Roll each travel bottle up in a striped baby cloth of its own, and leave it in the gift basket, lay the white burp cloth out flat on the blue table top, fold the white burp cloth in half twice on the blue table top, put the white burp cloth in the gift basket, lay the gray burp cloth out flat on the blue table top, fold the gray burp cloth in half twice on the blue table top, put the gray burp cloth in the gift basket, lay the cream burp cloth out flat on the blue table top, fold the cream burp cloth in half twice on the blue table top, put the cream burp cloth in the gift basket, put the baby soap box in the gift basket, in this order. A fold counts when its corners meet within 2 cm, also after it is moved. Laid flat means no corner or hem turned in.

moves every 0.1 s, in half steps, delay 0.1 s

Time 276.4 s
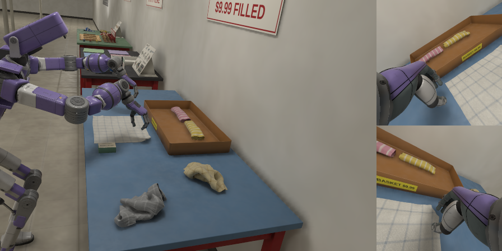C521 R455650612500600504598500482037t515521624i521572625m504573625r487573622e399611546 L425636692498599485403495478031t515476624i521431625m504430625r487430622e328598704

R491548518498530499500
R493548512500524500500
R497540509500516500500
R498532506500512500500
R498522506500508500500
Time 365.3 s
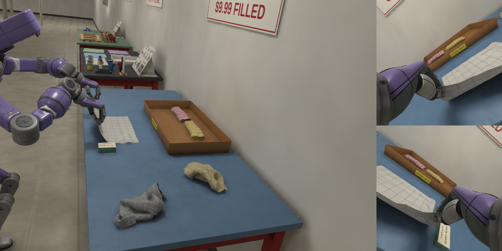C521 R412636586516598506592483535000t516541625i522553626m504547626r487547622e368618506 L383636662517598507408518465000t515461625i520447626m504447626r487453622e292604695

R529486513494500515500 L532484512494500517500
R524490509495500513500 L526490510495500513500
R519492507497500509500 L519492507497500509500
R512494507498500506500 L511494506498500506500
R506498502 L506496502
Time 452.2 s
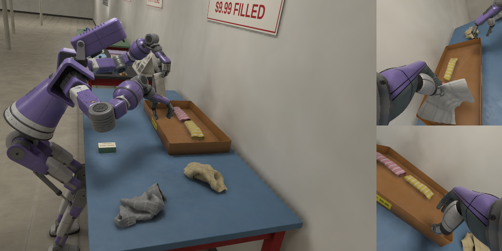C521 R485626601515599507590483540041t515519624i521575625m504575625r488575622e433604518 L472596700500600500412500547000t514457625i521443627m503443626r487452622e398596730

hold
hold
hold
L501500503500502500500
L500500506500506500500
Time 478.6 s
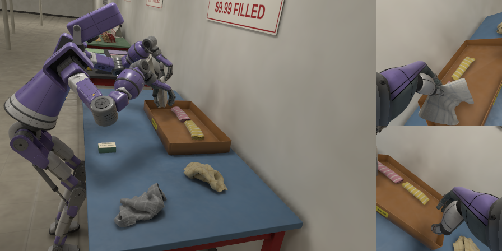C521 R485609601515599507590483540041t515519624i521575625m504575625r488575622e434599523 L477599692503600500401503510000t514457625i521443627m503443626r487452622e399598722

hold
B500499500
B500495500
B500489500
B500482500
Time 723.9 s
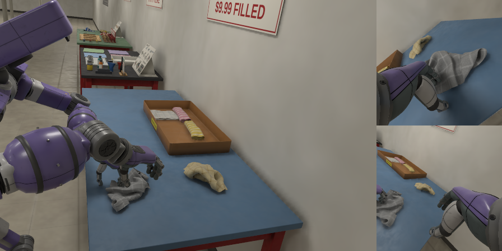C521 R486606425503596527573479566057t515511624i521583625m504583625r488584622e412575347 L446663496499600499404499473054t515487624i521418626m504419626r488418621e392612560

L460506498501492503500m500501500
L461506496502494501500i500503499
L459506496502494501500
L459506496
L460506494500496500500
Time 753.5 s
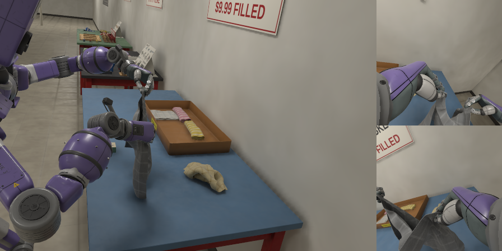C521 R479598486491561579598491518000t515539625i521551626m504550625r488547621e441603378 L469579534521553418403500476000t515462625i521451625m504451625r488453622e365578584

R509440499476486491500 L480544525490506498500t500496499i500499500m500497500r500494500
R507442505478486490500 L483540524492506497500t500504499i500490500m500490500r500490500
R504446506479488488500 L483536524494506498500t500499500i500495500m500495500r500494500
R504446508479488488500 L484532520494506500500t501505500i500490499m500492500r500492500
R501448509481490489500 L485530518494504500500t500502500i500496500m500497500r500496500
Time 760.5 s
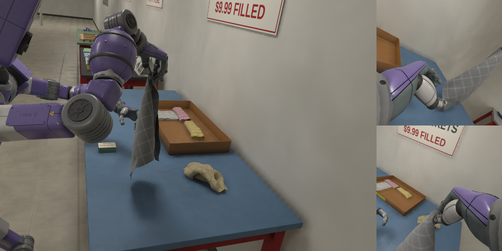C521 R482551494504595531583480552000t515540625i521551626m504551625r488547621e456562410 L454619548510524404401500489041t515481624i521425625m504425625r488425622e352604581

hold
hold
hold
hold
hold
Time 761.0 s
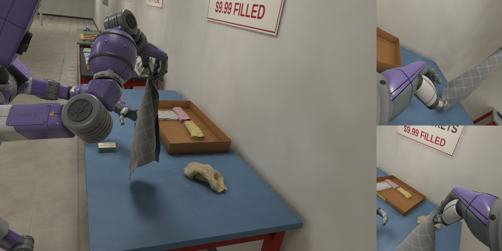C521 R482551494504595531583480552000t515540625i521551626m504551625r488547621e456562410 L454619548510524404401500489041t515481624i521425625m504425625r488425622e352604581

hold
hold
hold
hold
hold
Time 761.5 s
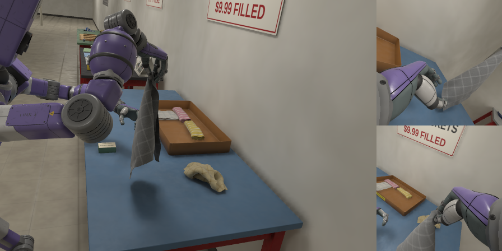C521 R482551494504595531583480552000t515540625i521551626m504551625r488547621e456562410 L454619548510524404401500489041t515481624i521425625m504425625r488425622e352604581

hold
hold
hold
hold
hold
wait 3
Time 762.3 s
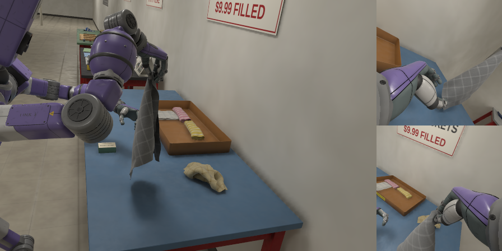C521 R482551494504595531583480552000t515540625i521551626m504551625r488547621e456562410 L454619548510524404401500489041t515481624i521425625m504425625r488425622e352604581

hold
hold
hold
hold
hold
R498492499e499494502 L500492500e498508493
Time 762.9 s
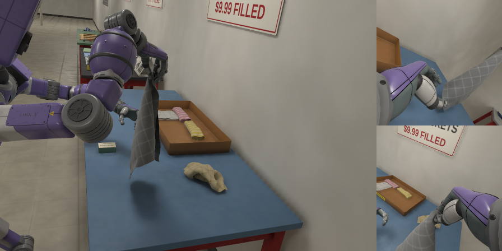C521 R482551494504595531583480552000t515540625i521551626m504551625r488547621e456562410 L454619548510524404401500489041t515481624i521425625m504425625r488425622e352604581

R498476499501500498500e499488508 L501476498e499510487
R496458499e496478516 L501460498501500498500e501504481
R496448499e494470521 L500448500e501496479
R498444499501500498500e492462521 L499444502501500498500e503488480
R497450501e491462514 L500450500e505482481
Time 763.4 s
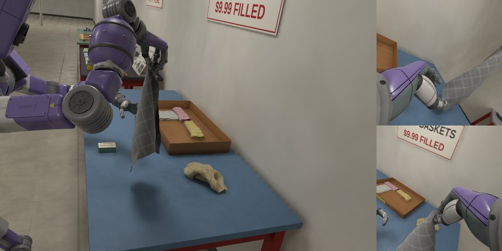C521 R481539494505595532582478552000t515540625i521551626m504551625r488547621e455555414 L454607549511525404401502489041t515481624i521425625m504425625r488425622e353604577

R498456499e490464509 L500458500e505478481
R498456499e489462507 L500458500e506474479
R498456499e487462506 L500456500500500500500e506472479
R498460499e485462505 L500458500e508470477
R500460500e483462506 L499460497e510472474
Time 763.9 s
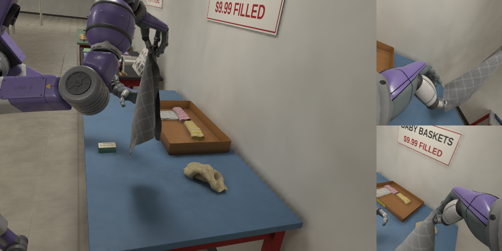C521 R480528493505595532582478552000t515540625i521551626m504551625r488547621e451545416 L454596548511525404401502489041t515481624i521425625m504425625r488425622e354597571

R502464501e480466508 L501464498e511472470
R506474502e478472507 L500474500e512472466
R509496503499500502500e480488508 L500494500499500504500e512482466
R508508503499500504500e490502509 L500508500e512498474
R506512502
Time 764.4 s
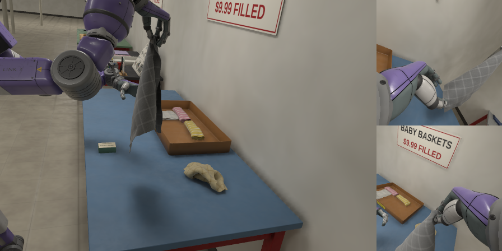C521 R482523494504595532583479552000t515540625i521551626m504551625r488547621e447540418 L454591548511524404401500489041t515481624i521425625m504425625r488425622e357591563

hold
hold
L500494500
hold
R499498497500502500500
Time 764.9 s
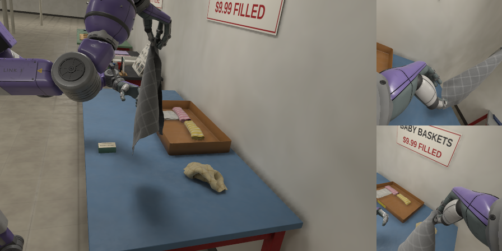C521 R482524494504595531583480552000t515540625i521551626m504551625r488547621e447540419 L454592548511524404401500489041t515481624i521425625m504425625r488425622e358592563

R497500497500504500500 L499500497
R496504494499508502500 L497502497500498500500
R495510492497514503500 L498506495501496498500
R493512489497520503500 L496508494501494498500
R492514486499524504500 L495512490501494498500
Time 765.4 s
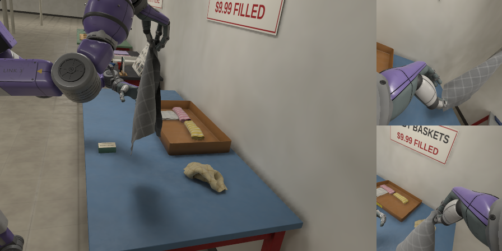C521 R481526492505595529588482544000t515540625i521551626m504550625r488547621e447541418 L454593547513524404401501486041t515481624i521425625m504425625r488425622e355594563

R493516485498526506500 L495512490503494499500
R493518485497526508500e500492489 L495514490503494499500
R490518486497526508500e500482483 L495512490501494496500
R491516484498528506500e499480480 L493514489501494496500
R491516484498528506500e498480482 L493514489503494499500
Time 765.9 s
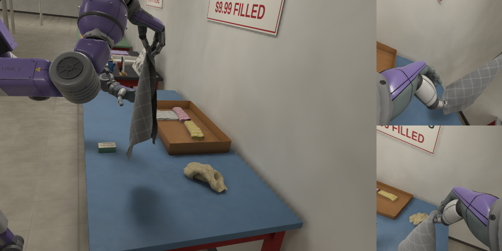C521 R479531488507596526597487522000t515540625i521551626m504550625r488547621e447539414 L453597545519526405402503481041t515481624i521425625m504425625r488425622e350597561

R492514486498526506500e497476484 L495512492503494499500
R494516487498526506500e497478486 L495514490503494499500
R495516485500528504500e497478486 L495514490503494497500
R495514485500528504500e496478488 L495512490503494497500
R495516485500526506500e497478490 L493516489501494498500
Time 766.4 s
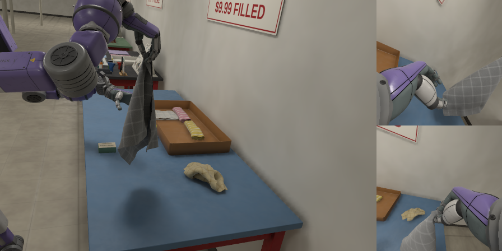C521 R477536484509597524600492495000t514540625i521551626m504550625r488547621e446534411 L451601542525528407403505475041t515481624i521425625m504425625r488425622e345600560

R494514487500526506500e496476492 L495512490503494497500
R496514488500528504500e496478494 L495514490503494497500
R496512488500526504500e494476493 L496512492503494497500
R497514486500526504500e493476495 L495514490503494499500
R497514486502528505500e494478498 L495514490503494499500
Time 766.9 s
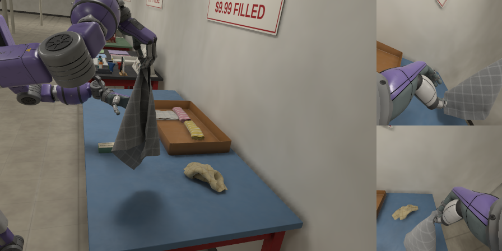C521 R476539481510597522596497473000t514540625i521551626m504550625r488547621e445527409 L450605540531530410405508470041t515481624i521425625m504425625r488425622e341602558

R496514488502528505500e494478498 L495512490503494497500
R498514489502528505500e494478500 L495514492503494497500
R498512489502526505500e493476502 L495512490503494497500
R498512489502526505500e493476502 L495512490505494498500
R498512489502526505500e494478504 L495514490505496498500
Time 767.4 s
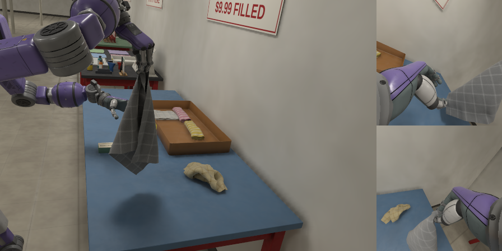C521 R476544477511597522585502448000t514540625i521551626m504550625r488547621e443522409 L449608537537532413407512465041t515481624i521425625m504425625r488425622e337604556

R497508490502526505500e492476504 L496512492503496497500
R499508491502524505500e492476505 L496510492503496499500
R500508494503520503500e492480499 L498508495503496499500
R500506494501514503500e493482502 L498508495503496499500
R500504496499510502500 L499504497
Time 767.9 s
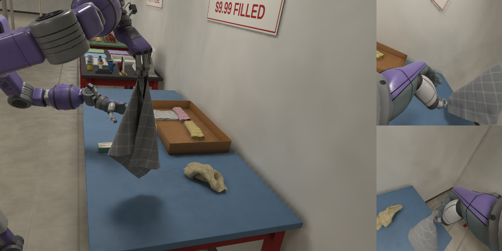C521 R476546475512597522575506434000t514540625i521551626m504550625r488547621e441516409 L449611535540534415408514462041t515481624i521425625m504425625r488425622e334606555

hold
hold
hold
hold
hold
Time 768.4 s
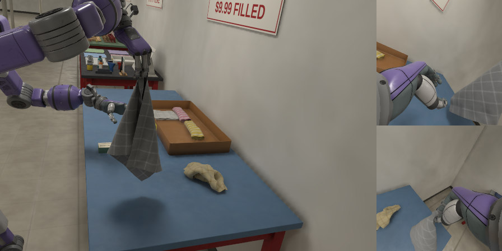C521 R476546475512597522573506432000t514540625i521551626m504550625r488547621e441516410 L449611535540534415409514462041t515481624i521425625m504425625r488425622e334606555

hold
hold
hold
R500500500502500501500
hold
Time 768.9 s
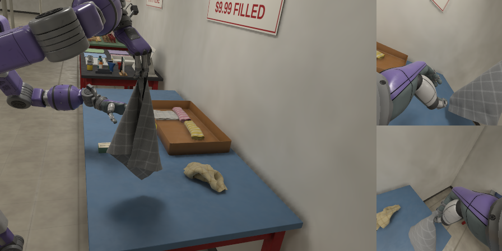C521 R476546475512597522573506432000t514540625i521551626m504550625r488547621e441516410 L449611535540534415409514462041t515481624i521425625m504425625r488425622e334606555

hold
hold
hold
hold
hold
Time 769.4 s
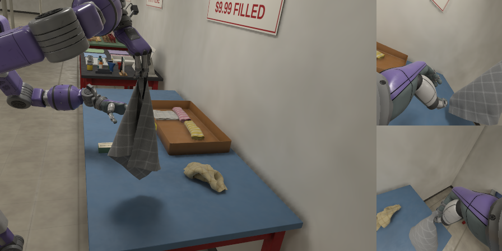C521 R476546475512597522573507432000t514540625i521551626m504550625r488547621e441516410 L449611535540534415409514462041t515481624i521425625m504425625r488425622e334606555

hold
hold
hold
hold
hold
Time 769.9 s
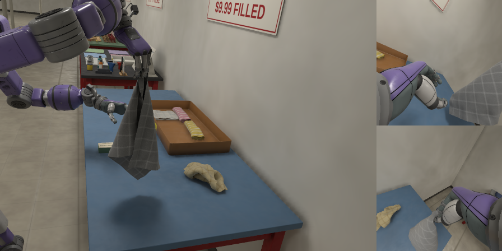C521 R476546475512597522573507432000t514540625i521551626m504550625r488547621e441516410 L449611535540534415409514462041t515481624i521425625m504425625r488425622e334606555

hold
hold
hold
hold
hold
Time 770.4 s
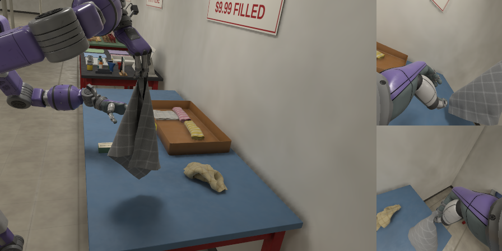C521 R476546475512597522573507432000t514540625i521551626m504550625r488547621e441516410 L449611535540534415409514462041t515481624i521425625m504425625r488425622e334606555

hold
hold
hold
hold
hold
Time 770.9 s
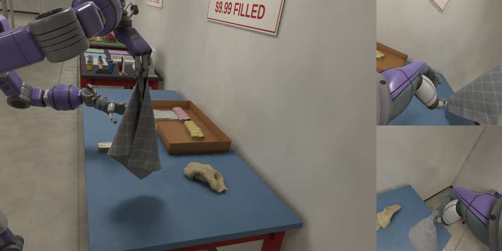C521 R476546475512597522573507432000t514540625i521551626m504550625r488547621e441516410 L449611535540534415409514462041t515481624i521425625m504425625r488425622e334606555

hold
hold
hold
hold
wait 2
R500500500500504500500e496490500
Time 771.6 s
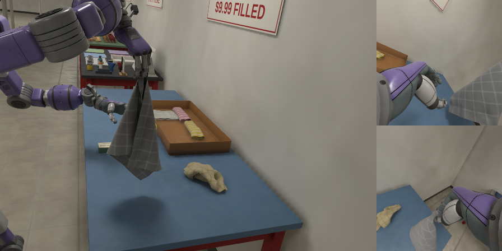C521 R476546475512597522573507432000t514540625i521551626m504550625r488547621e441516410 L449611535540534415409514462041t515481624i521425625m504425625r488425622e334606555

R498502499500508500500e493484502
R497502501500512500500e494484511
R498504499500516500500
R496504499501522503500e491482512 L500500500
R494504498501524503500e488474515
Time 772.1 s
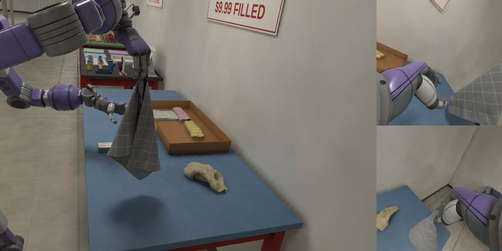C521 R475546475514597521566507425000t514540625i521551626m504550625r488547621e440513412 L449611535540534415409514462041t515481624i521425625m504425625r488425622e334606555

R494502500502526501500e486472516
R494508498502526501500e487476517
R494500498502524501500e485472518
R496510499501524503500e489480519
R494504500504526501500e489482517
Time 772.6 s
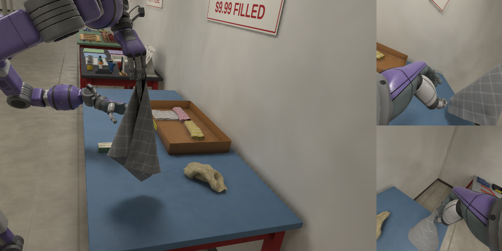C521 R474548475517597519547509412000t514540625i521551626m504550625r488547621e436506416 L449611535540534415409514462041t515481624i521425625m504425625r488425622e334605555

R494504498504526500500e488480515
R494502498504524500500e486478514
R494504498504524500500e484478513 Le501500498
R492506497504524500500e485480512
R492506497504524501500e485482512
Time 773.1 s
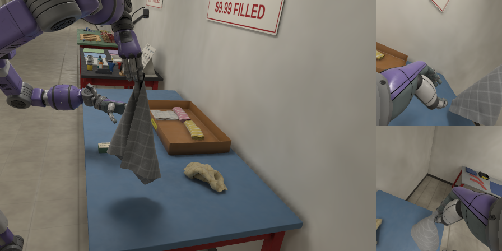C521 R473549474522596519526513404000t514540625i521551626m504550625r488547621e433501420 L449611535540534415409514462041t515481624i521425625m504425625r488425622e334606554

R494502498506522500500e488484510
R494504498504520500500
R496500499504514500500e491488507
R498502499502510501500
hold
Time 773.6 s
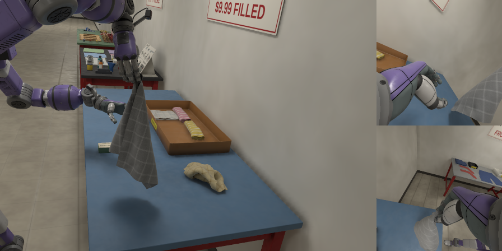C521 R471550474525595519508517402000t514540625i521551626m504550625r488547621e430497422 L449611535540534415409514462041t515481624i521425625m504425625r488425622e334606555

hold
hold
hold
hold
hold
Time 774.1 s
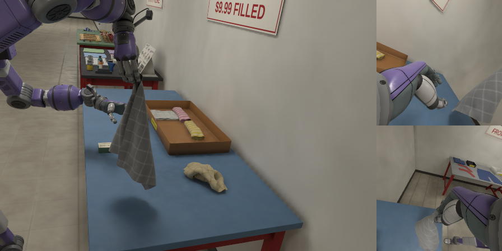C521 R471550474525595518508517402000t514540625i521551626m504550625r488547621e430497422 L449611535540534415409514462041t515481624i521425625m504425625r488425622e334606555

hold
hold
hold
hold
hold
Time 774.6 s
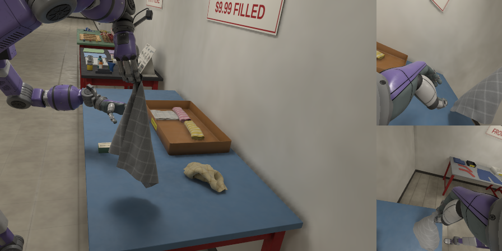C521 R471550474525595518508517402000t514540625i521551626m504550625r488547621e430497422 L449611535540534415409514462041t515481624i521425625m504425625r488425622e334606555

hold
hold
hold
hold
hold
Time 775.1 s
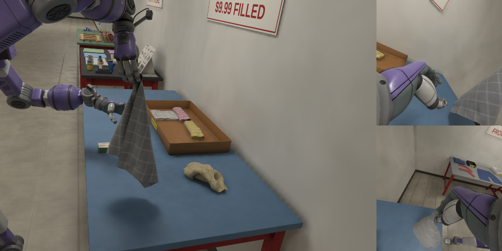C521 R471550474525595518508517402000t514540625i521551626m504550625r488547621e430497422 L449611535540534415409514462041t515481624i521425625m504425625r488425622e334606555

hold
Le497488514
Le495472532
Le494462540
Le496460539
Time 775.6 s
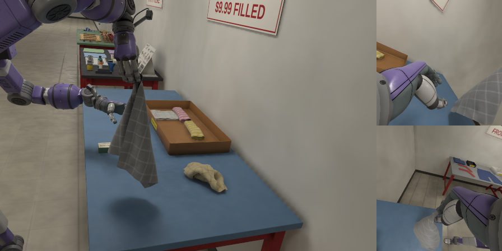C521 R471550474525595518508517402000t514540625i521551626m504550625r488547621e430498422 L449611535540534415409514462041t515481624i521425625m504425625r488425622e333601560

Le497466531
hold
hold
hold
hold
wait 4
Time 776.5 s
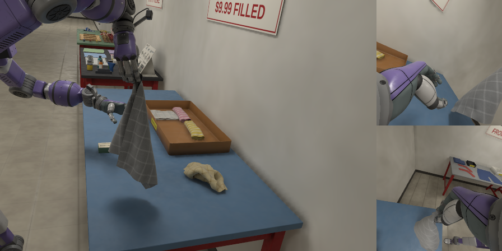C521 R471550474525595518508517402000t514540625i521551626m504550625r488547621e430498422 L449611535540534415409514462041t515481624i521425625m504425625r488425622e333597564

hold
hold
hold
hold
hold
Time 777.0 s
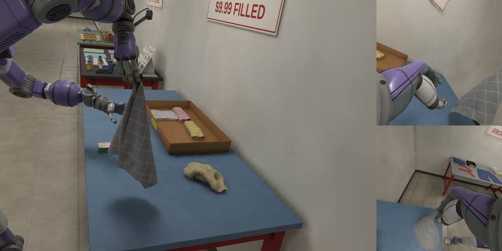C521 R471550474525595518508517402000t514540625i521551626m504550625r488547621e430498422 L449611535540534415409514462041t515481624i521425625m504425625r488425622e333597564

hold
hold
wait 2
L492504493500496500500
L485510484498492499500m500501500
R498500499 L476516472496488500500
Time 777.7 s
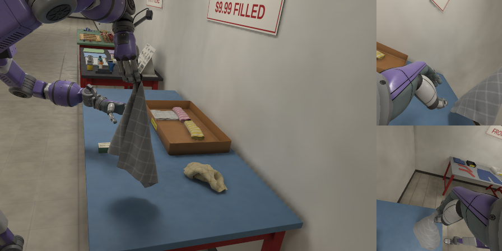C521 R471550474525595518508517402000t514540625i521551626m504550625r488547621e430498422 L447612534543533416410514459041t515481624i521425625m504425625r488425622e331597563

L471518464494484500500t500499500i500501500
L464522453492480499500
L462526441490476498500r500501500
L463526437490474498500t500499500m500501500e495458532
L465526438490472498500m499500500r500502500e502484511
